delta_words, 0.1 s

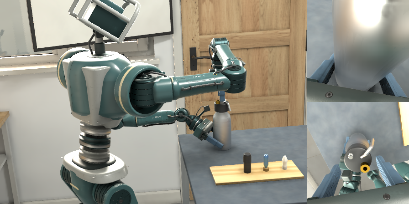R 242 591 1886, 1 100 -1, -4 -1 -100, 70. L 245 794 1884, 79 49 -37, -43 0 -90, 74. Base. Camera 822, -2 30 95, 100 6 0

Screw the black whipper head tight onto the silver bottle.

R up 1 ccw 24 L right 0 tipaway 0 close 10 B500500500
